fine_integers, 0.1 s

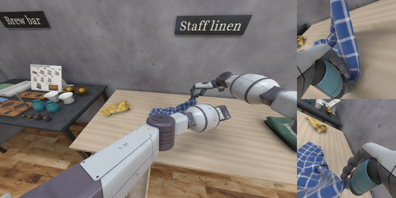R 949 -268 989, 10 18 -98, 46 86 21, 0, tips 17 55 150, 32 66 154, 5 68 154. L 794 -288 820, -1 -1 -100, -68 -73 1, 8, tips 22 -46 152, 29 -73 154, 6 -75 154. Base. Head 9 35. Camera 199 13 1464, 81 12 -58, 15 -99 0
94948,-26849,98931,7413,29848,3155,0,1666,5462,15044,3178,6649,15360,474,6839,15389,79400,-28772,81960,29164,-11413,-135,774,2168,-4626,15178,2950,-7341,15356,619,-7538,15351,0,0,0,1488,6188

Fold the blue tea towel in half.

95003,-26887,98897,7411,29853,3158,0,2581,8466,13527,2873,4432,14253,663,5698,14829,79371,-28799,81694,29167,-11409,-177,55,2425,-6791,14361,2950,-5915,14840,619,-6774,15097,-22,-1,0,1488,6188
